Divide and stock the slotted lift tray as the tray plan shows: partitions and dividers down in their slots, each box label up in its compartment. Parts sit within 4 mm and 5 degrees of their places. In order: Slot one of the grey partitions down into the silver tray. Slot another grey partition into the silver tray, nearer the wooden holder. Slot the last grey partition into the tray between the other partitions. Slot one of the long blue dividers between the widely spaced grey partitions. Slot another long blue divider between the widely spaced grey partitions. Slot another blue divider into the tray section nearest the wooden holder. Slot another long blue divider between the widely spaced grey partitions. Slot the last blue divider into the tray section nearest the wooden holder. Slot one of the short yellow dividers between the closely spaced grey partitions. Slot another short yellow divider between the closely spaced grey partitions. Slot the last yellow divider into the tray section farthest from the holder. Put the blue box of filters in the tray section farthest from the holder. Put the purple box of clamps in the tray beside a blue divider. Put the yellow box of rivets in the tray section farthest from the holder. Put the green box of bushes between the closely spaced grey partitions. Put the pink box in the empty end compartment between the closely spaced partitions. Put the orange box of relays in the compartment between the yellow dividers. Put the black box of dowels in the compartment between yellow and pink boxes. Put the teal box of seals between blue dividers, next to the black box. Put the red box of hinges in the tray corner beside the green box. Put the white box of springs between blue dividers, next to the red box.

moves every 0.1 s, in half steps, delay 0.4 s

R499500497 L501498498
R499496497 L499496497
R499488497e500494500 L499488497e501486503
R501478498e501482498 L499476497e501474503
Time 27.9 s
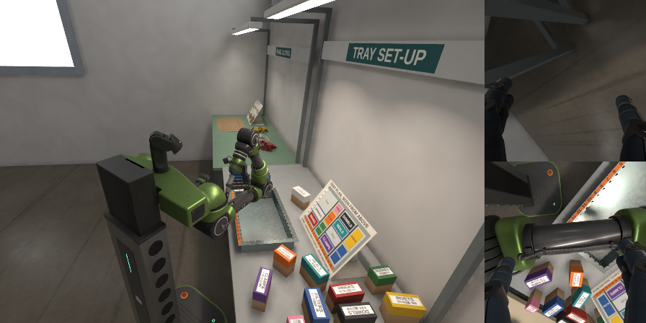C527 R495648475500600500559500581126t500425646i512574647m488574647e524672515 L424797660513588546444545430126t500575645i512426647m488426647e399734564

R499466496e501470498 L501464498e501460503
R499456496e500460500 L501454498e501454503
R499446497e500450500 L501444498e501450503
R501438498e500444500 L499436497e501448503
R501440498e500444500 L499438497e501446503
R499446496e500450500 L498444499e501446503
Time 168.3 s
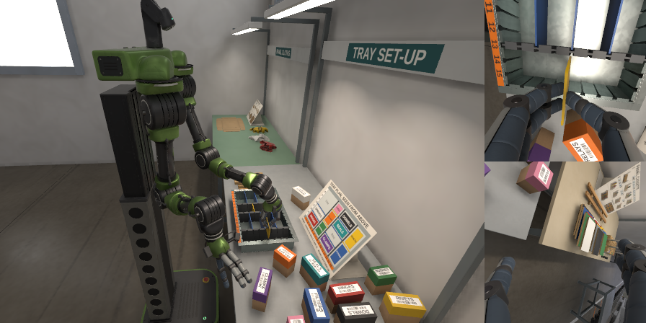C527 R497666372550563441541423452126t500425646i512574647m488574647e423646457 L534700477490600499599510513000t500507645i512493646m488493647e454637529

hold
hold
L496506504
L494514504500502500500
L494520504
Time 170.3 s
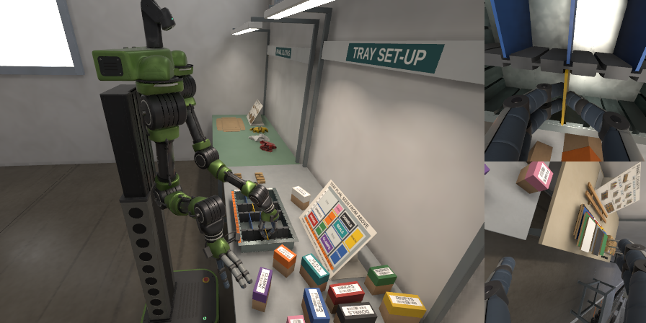C527 R497666371550563441541423452126t500425646i512574647m488574647e423646457 L534721479492599486599510511000t500507645i512493646m488493647e453639533

L498500502i500497500m500497500
Lt500502500
Lm500497500
Lt500502500i500499500
hold
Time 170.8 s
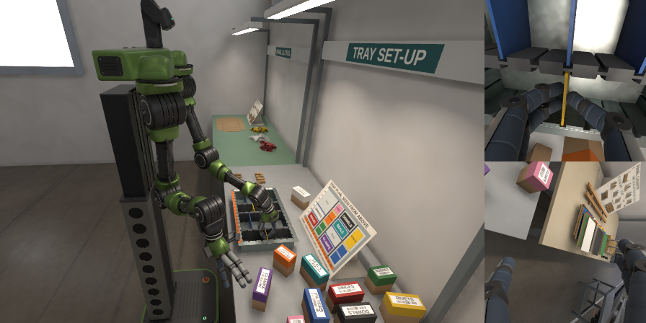C527 R497666371550563441541423452126t500425646i512574647m488574647e423646457 L533721479492599486599509511004t500511645i512490646m488490647e453638532

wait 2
R516506505506514496500t500504500i500496500m500496500 L498460502
R535514509513528493500t500512500i500488500m500488500 L498422502t500504500i500495500m500496499
R547518512519536491500t500512500 L495394510t500513500i500487500m500488499
R547518514519538491500t500511499i500490499m500490499 L490394521500498500500t500520500i500480500m500480500
R547518514519538491500t500511500i500489500m500489500 L480412553496490502500t500521500i500479500m500479500
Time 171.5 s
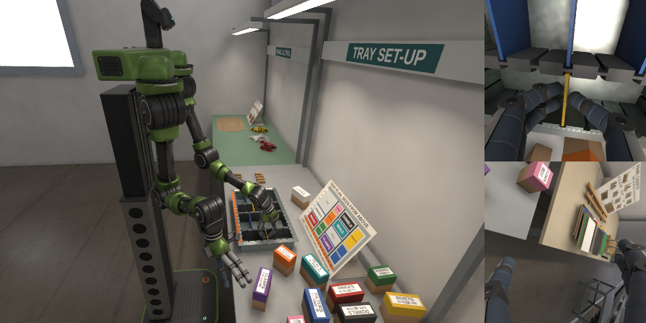C527 R497666371550563441540423451126t500425646i512574647m488574647e423646457 L533721480492599486599510511009t500513645i512488647m488487647e452639533

R547518514519538491500t500511500i500489500m500489500 L467434584492480501500i500485500m500485500
R547518514519536491500t500512500i500488500m500488500 L459454607490474503500
R547518514519536491500t500502500i500500499m500500499 L457466617492472503500
R547518514519538491500t500508500i500494500m500494500 L454474621492470505500
R547518512519538491500t500503500i500496500m500496500 L454476621494468506500
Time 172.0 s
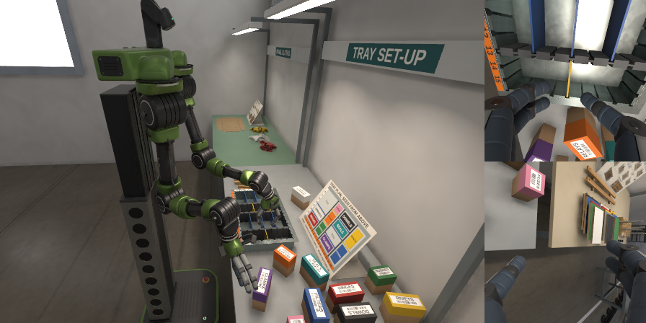C527 R508670374536569437519429432095t500443646i512556647m488556647e429647449 L532699485493599484599509514050t500534645i512467647m488467647e444643540

R547518512521538492500t500504500i500495500m500495500 L454476619493466507500
R547518512521536492500t500506499i500495500m500495500 L456476619493464507500
R547518510519538491500t500516498i500488499m500488499 L456476619493462508500
R547518510519538491500t500504500i500496500m500496500 L456476619493462508500
R547518512519538491500t500495500i500502500m500502500 L455476617493462508500
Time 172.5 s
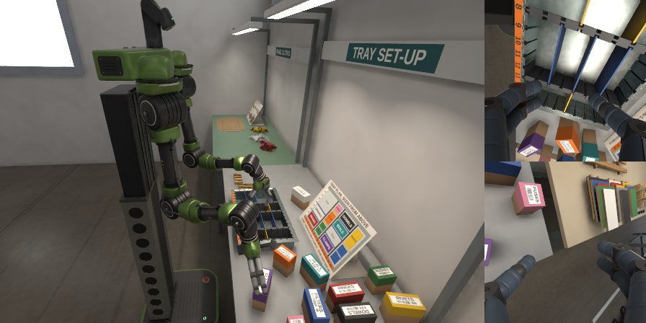C527 R519675376521577439492439421076t500454646i512546647m488546647e438647442 L522692511495597476592514536059t500539645i512462647m488462646e428647552

R547518512519538489500 L455476615493462508500
R547518512519536489500t500495500 L457478611491460507500
R547518510519536491500 L459478609492458505500
R547518510519538491500 L459478607494458506500
R545518510519538491500 L460478605494458506500
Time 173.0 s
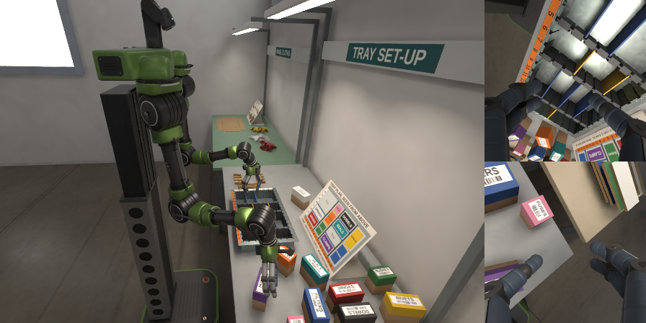C527 R530680379509584447464453419066t500459645i512541646m488541646e448646437 L513686538498595469577521560059t500539645i512462647m488462646e415647556

R545518510519538489500 L460480605494458506500
R547518510519538489500 L460480605494456506500
R547518510517538491500 L460480605492456505500
R547518510517536491500 L460478603492456503500
R545518510519536491500 L462478603492458501500
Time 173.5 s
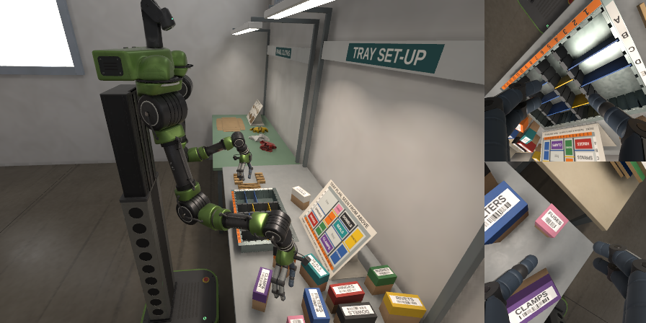C527 R541685381500591459437468429070t500456645i512543646m488543646e457643433 L504681562506592462553529580059t500539645i512462647m488462646e409647553

R545518510519538489500 L460478603494458502500
R545518510519538489500 L460480605494458502500
R545520510519538491500 L460480605492456501500
R545518510519538491500 L459478609490458501500
R545518510517538491500 L457476613490460501500
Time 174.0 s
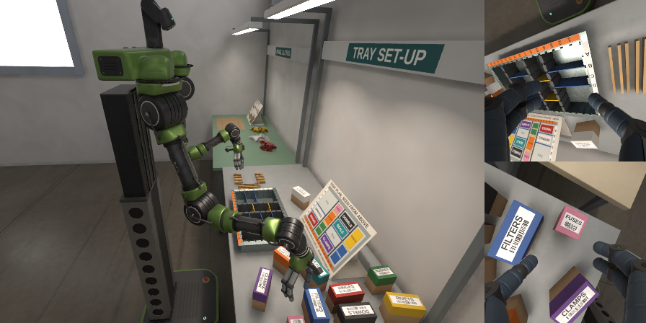C527 R553690384496596474417482447071t500456645i512543646m488543646e465640429 L495676586517590459522537590059t500539645i512462647m488462646e412647551

R545518510517538489500 L457476617490462501500
R543520509517536489500 L454478619490462501500
R537526509515532491500 L454476619490464501500
R530528506513526493500 L455476613490466501500
R516522503 L468484576494476502500
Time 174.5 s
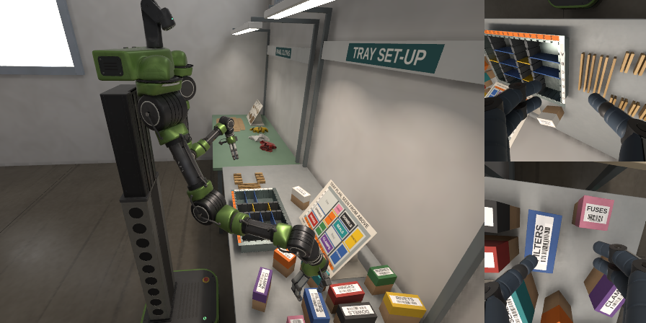C527 R564695386496599490404493474071t500456645i512543646m488543646e472637426 L487670610530587460492544590059t500539645i512462647m488462646e421647557

L485492537
R500502500500502498500
hold
R498500500500500500500
hold
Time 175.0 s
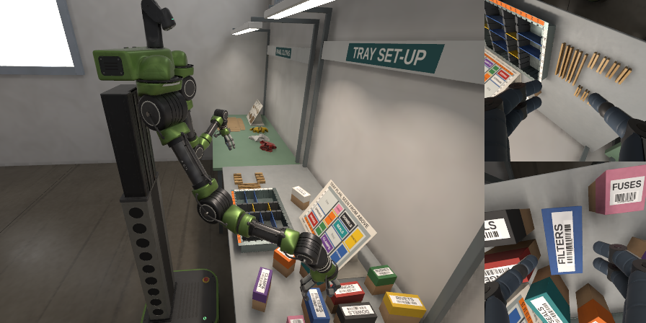C527 R571701388500600500400500494071t500456645i512543646m488543646e476634424 L478666633540584462471550581059t500539645i512462647m488462646e426646569

hold
R496516498
R496536494500502500500
R496550494
R498548496t500505500i500496500m500496500
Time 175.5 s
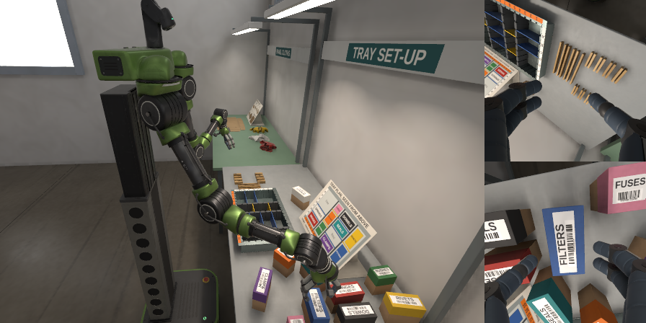C527 R571701388500600500400500494071t500456645i512543646m488543646e476634424 L478666633540584463470550581059t500539645i512462647m488462646e427646570

R498536498500500500500i500495500m500495500
R498522500t500505500i500495500m500495500
Rt500505500i500495500m500495500
R498502500t500505500i500495500m500495500
Rt500505500i500495500m500495500
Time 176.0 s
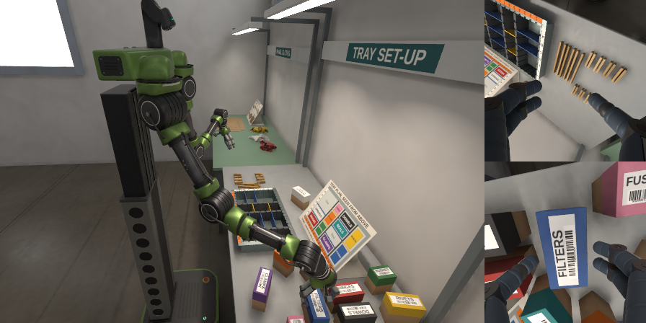C527 R571710387500600500400500495067t500458645i512542646m488542646e479632423 L478666633539584463470550581059t500539645i512462647m488462646e427646570

Rt500505500i500500501m500500501
Rt500506499i500495499m500495499
Rt500514497i500489498m500489498
Rt500519495i500483497m500483497
hold
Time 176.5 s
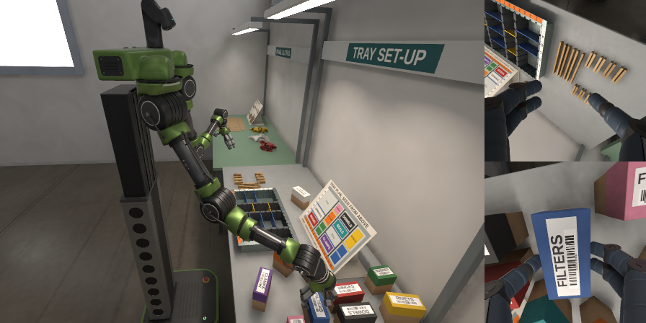C527 R571712387500600500400500495056t500464645i512537647m488537647e479632423 L478666633539584463470550581059t500539645i512462647m488462646e427646570

Rt500519495i500483497m500483497
hold
hold
R498496500
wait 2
R498454502
R496414506
R489388515
R480388528500498500500
R473406540500488500500
R470426550500476502500
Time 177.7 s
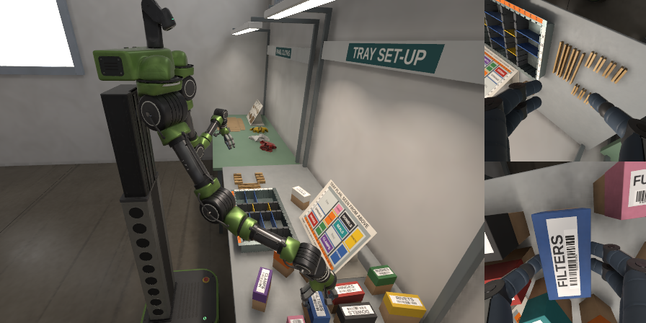C527 R571705387500600500400500495052t500466645i512535646m488535646e477634424 L479666633539584463470550582059t500539645i512462647m488462646e427646570

R468448556500466502500
R465462559502460502500
R459474567502456500500
R454482573500454500500
R451490580500454500500
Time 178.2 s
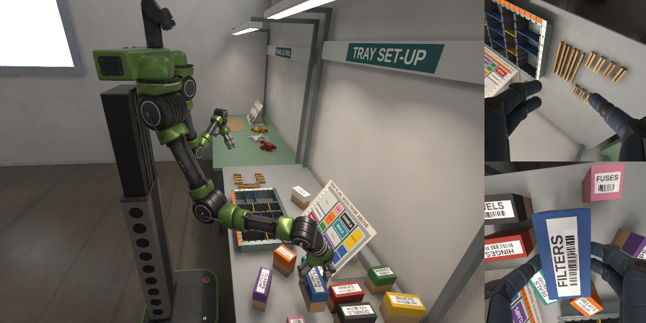C527 R566686396500600499402500483052t500466645i512535646m488535646e470638429 L478666633539584463470550581059t500539645i512462647m488462646e427646569

R449492582500456502500
R449496584502456502500
R449496584502456502500
R449496584502456500500
R449496584500456500500
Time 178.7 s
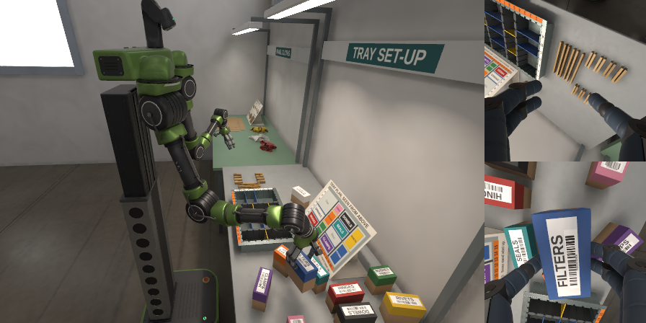C527 R556682413500600499414500450052t500466645i512535646m488535646e461642435 L478666633539584463470550581059t500539645i512462647m488462646e427646570

R449496584500456500500
R449496584502456502500
R447496582502456502500
R447496582502456502500
R449496582500456500500
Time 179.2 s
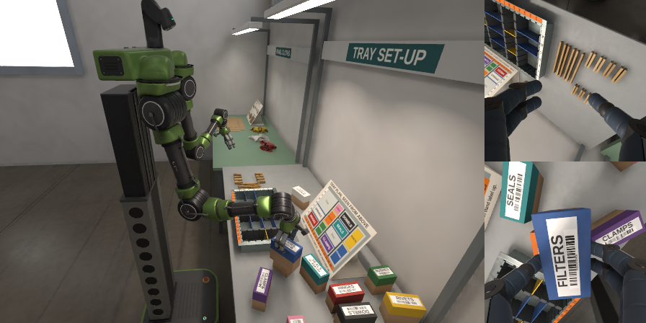C527 R545682432500600499436499423052t500466645i512535646m488535646e452645441 L478666633539584463470550581059t500539645i512462647m488462646e427646570

R449496584500456500500
R449496584502456500500
R447496582502456502500
R449496582500456502500
R449496580500456500500
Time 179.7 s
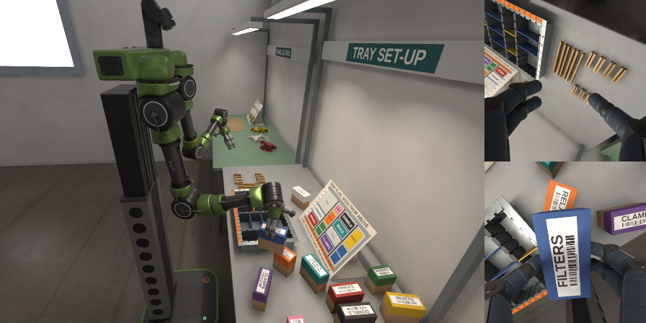C527 R533682452500600498467499406052t500466645i512535646m488535646e444647445 L478666633539584463470550581059t500539645i512462647m488462646e427646570

R454504575502458500500
R459516565502460500500
R470536546502474502500
R482548525
R491538509
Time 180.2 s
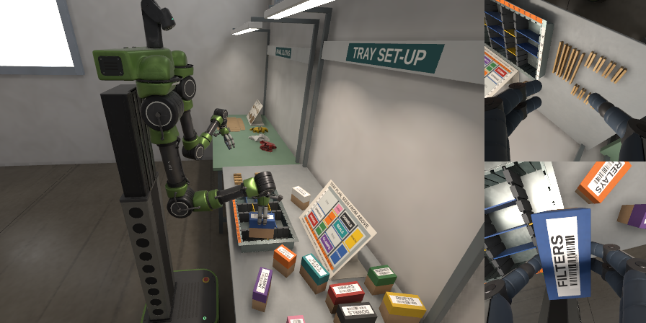C527 R522682471501600498502498400052t500466645i512535646m488535646e439647446 L478666633539584463470550581059t500539645i512462647m488462646e427646570

R496518502
R498502498500500498500
L496498498
hold
R496498500
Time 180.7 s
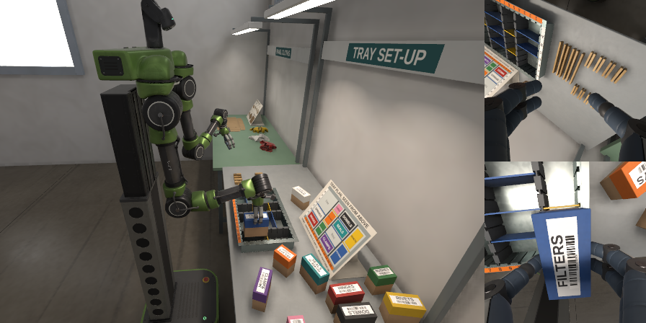C527 R518690477500600499513499401052t500466645i512535646m488535646e436647446 L478666633539584463470550581059t500539645i512462647m488462646e427646570

R494504500
R492512499502500502500
R494524498
R496536498
R498552498
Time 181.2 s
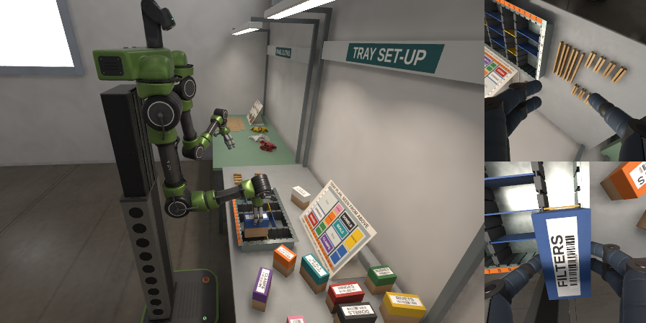C527 R518690477501600499513499401052t500466645i512535646m488535646e436647446 L478666633539584463470550581059t500539645i512462647m488462646e427646569

R498562498
R498566498
R498562498
R498546498
R498532500t500514497i500487498m500487498
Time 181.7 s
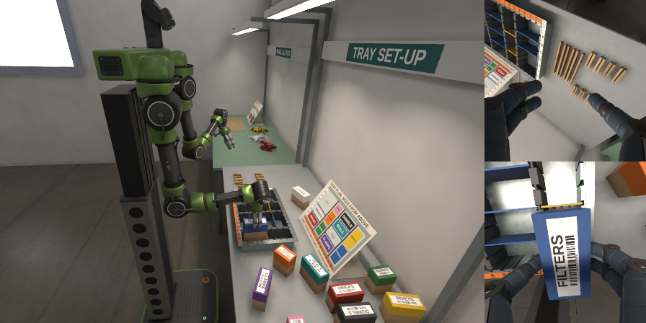C527 R518700477499600499513499401052t500466645i512535646m488535646e435647446 L478666633539584463470550581059t500539645i512462647m488462646e427646569

Rt500505499i500496499m500496499
R498504500t500499500i500501500m500501500
R498500498t500498500i500502500m500502500
Rt500497500i500503500m500503500
hold
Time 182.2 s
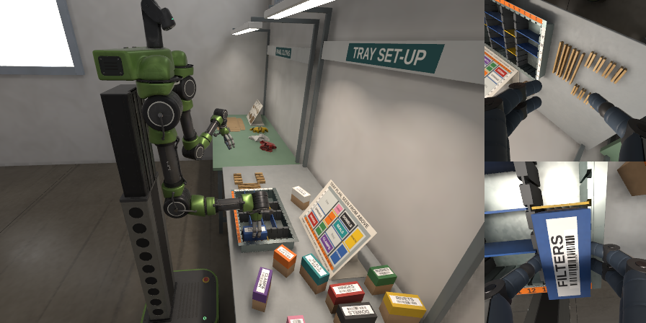C527 R518711477499600499513499401053t500465645i512536646m488536646e435647446 L478666633539584463470550581059t500539645i512462647m488462646e427646569

hold
Rt500498500
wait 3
R498460498
R498426496t500495501i500504500m500504500
R500424476500504498500t500487501i500512500m500512500
R502450454500508500500t500480500i500520500m500520500
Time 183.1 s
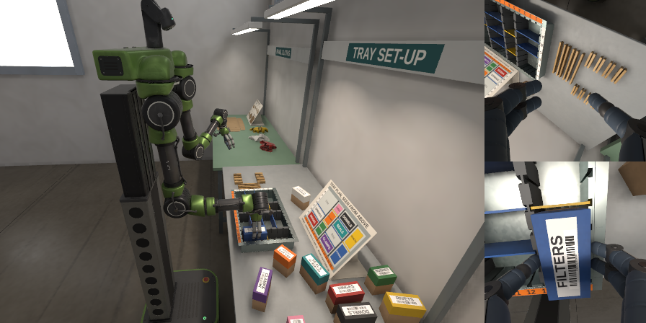C527 R518711477500600499513499401061t500461645i512539646m488539646e435647446 L478666633539584463470550581059t500539645i512462647m488462646e427646569

R503476436500510500500t500477500i500521500m500521500
R504490428500512500500t500480501i500523500m500523500
R506496426500512500500
R504498426500512500500t500492499
R506500426498512500500t500496499
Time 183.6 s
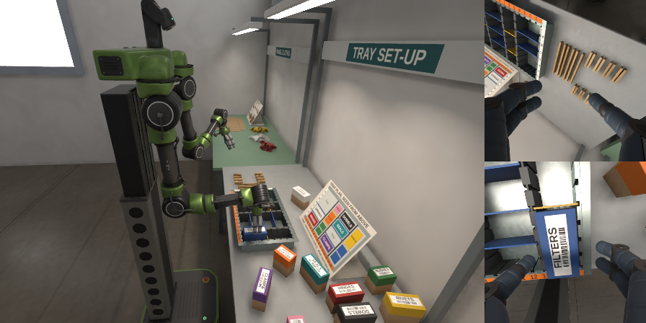C527 R518699472500600500510500401092t500445646i512554647m488554647e434647446 L478666633539584463470550581059t500539645i512462647m488462646e427646569

R504500426498514500500
R504500426498514500500
R504498426500514500500
R506498426500512500500
R506498426500512500500
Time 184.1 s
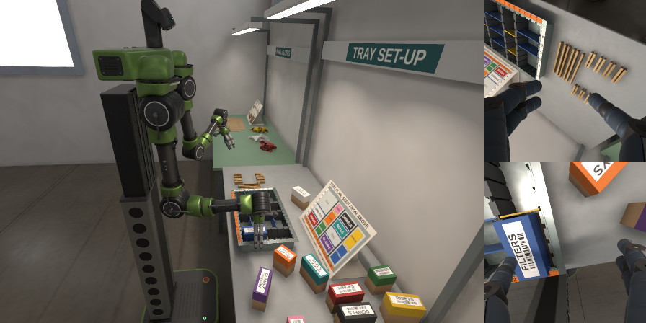C527 R520698456500600500500500400126t500426646i512573647m488573647e434647446 L478666633539584463470550581059t500539645i512462647m488462646e427646570

R506498426498512500500
R504498426498512500500
R504498426498512500500
R504498426500514500500
R504500426500514500500
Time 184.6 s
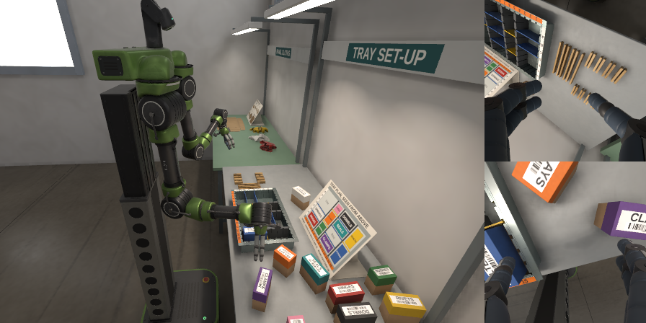C527 R521698439500600500490500401126t500426646i512573647m488573647e437647445 L478666633539584463470550581059t500539645i512462647m488462646e427646570

R506500426500514500500
R506498426498512500500
R506500428498512500500
R503508438498510500500
R502516452500508500500
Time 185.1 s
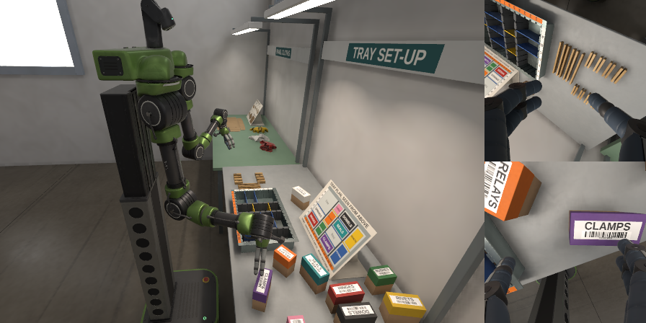C527 R523698422500600501479501402126t500426646i512573647m488573647e442647441 L478666633539584463470550581059t500539645i512462647m488462646e427646570

R500514472500506500500
hold
hold
hold
hold
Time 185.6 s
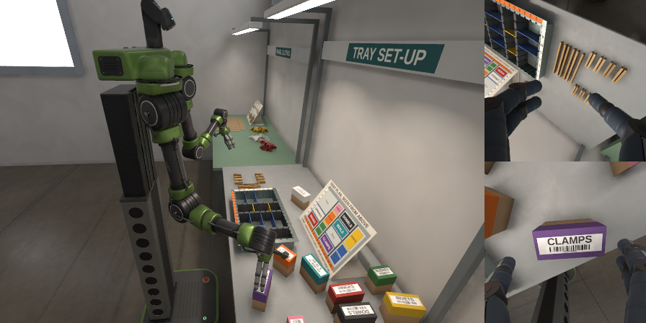C527 R524700408500600500472500404126t500426646i512573647m488573647e446646437 L478666633539584463470550581059t500539645i512462647m488462646e427646570

hold
hold
R498500500
hold
hold
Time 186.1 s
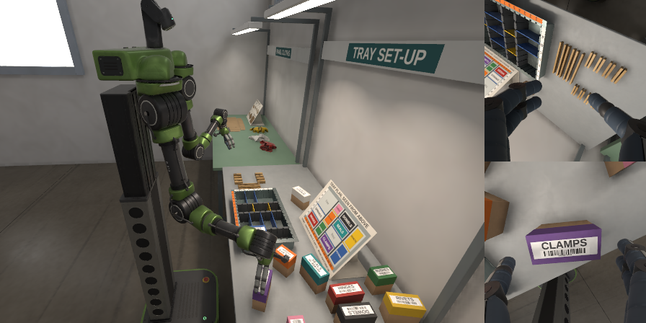C527 R524701407500600500470500404126t500426646i512573647m488573647e446646437 L478666633539584463470550581059t500539645i512462647m488462646e427646569

R498520502
R498540504
R498552504
R500548502t500504500i500496500m500496500
R498536500t500505500i500495500m500495500
R498522498t500505500
R498510498t500504500i500496500m500496500
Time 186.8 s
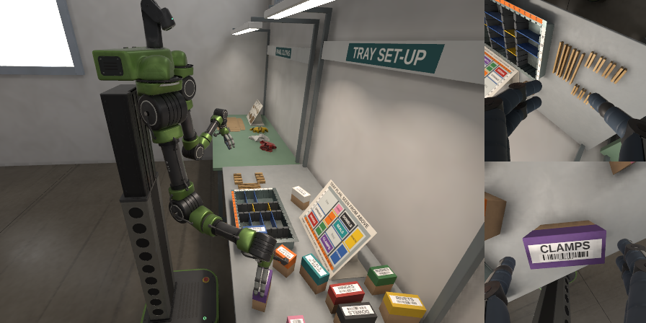C527 R524707408500600500471500404126t500426646i512573647m488573647e446646437 L478666633539584463470550581059t500539645i512462647m488462646e427646569

Rt500504500i500496500m500496500
R498500500t500504500i500496500m500496500
Ri500498501m500498501
Rt500510502i500492502m500492502
Rt500519503i500485503m500485503
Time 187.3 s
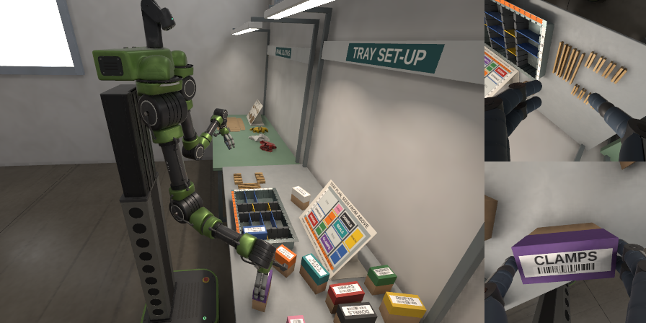C527 R524712408500600500470500404115t500434645i512566647m488566647e446646437 L478666633539584463470550581059t500539645i512462647m488462646e427646569

Rt500521503i500483503m500483503
Rt500521502i500481502m500481502
R498500500500500500500t500521502
R498492500
R498460502500502498500
R498420504
R495396514498504496500
R492390529498504496500
R486398553498500496500
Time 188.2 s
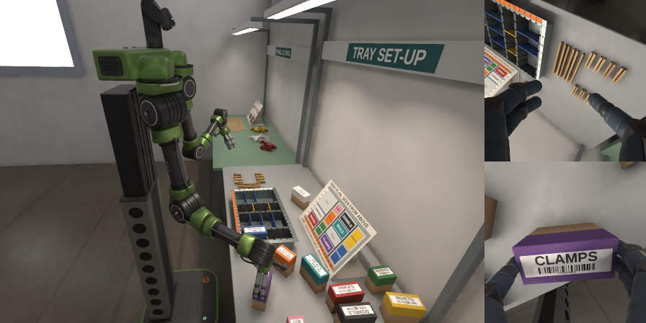C527 R524710408500600500470500405110t500437646i512565647m488565647e446646437 L478666633539584463470550581059t500539645i512462647m488462646e427646569

R482412573498492498500
R480434595500486500500
R479454607500482500500
R477472617502482502500
R475484618502482502500
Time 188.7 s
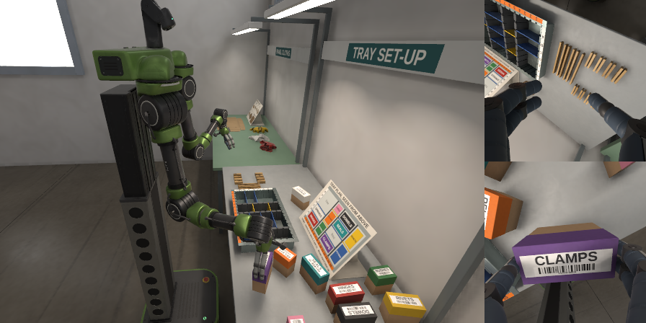C527 R522688417503600498470499405110t500437646i512565647m488565647e440647442 L478666633539584463470550581059t500539645i512462647m488462646e427646569

R474490620502484502500
R476492621502484502500
R476492621502482500500
R476492621502482500500
R476490621502482500500
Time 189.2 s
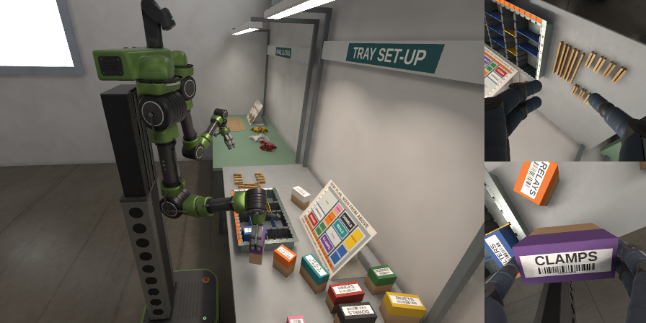C527 R517681443502600498483498401110t500437646i512565647m488565647e432647446 L478666633539584463470550581059t500539645i512462647m488462646e427646569

R476490621502484502500
R476490621502484502500
R476492621502482502500
R476494621502482500500
R477498617502482500500
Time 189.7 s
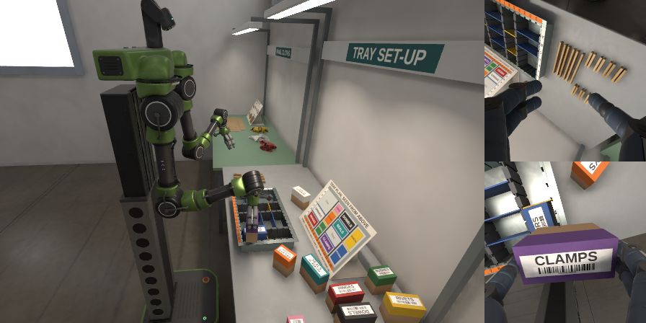C527 R512679471502600498497498400110t500437646i512565647m488565647e428647445 L478666633539584463470550581059t500539645i512462647m488462646e427646569

R480516601502486502500
R486536579502490502500
R490554547502494500500
R496560524
R498544506
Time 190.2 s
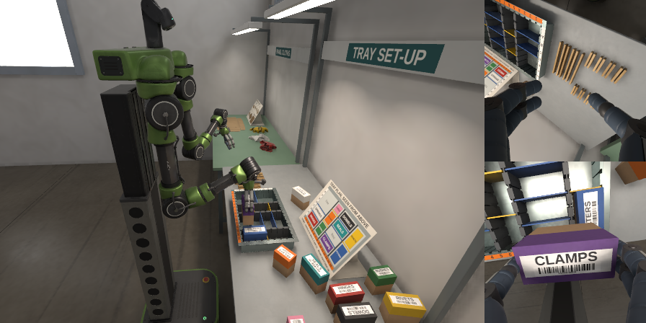C527 R507679498501600498510498401110t500437646i512565647m488565647e433647446 L478666633539584463470550581059t500539645i512462647m488462646e427646569

R498520500502500500500
hold
hold
hold
hold
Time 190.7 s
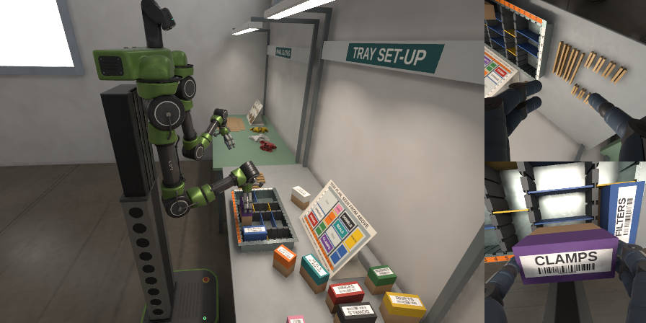C527 R506690505500600498513498401110t500437646i512565647m488565647e434647446 L478666633539584463470550581059t500539645i512462647m488462646e427646569

hold
R498496496
hold
R498496496
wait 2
R498502498502500500500
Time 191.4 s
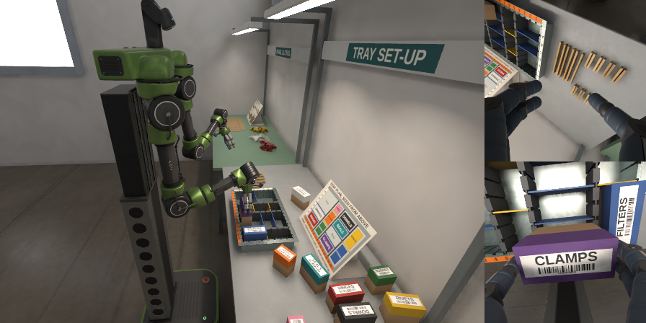C527 R506690504500600499513499401110t500437646i512565647m488565647e433647446 L478666633539584463470550581059t500539645i512462647m488462646e427646569

R496510498
R496522498502500500500
R498534498
R498550498
R498562498
R498566498
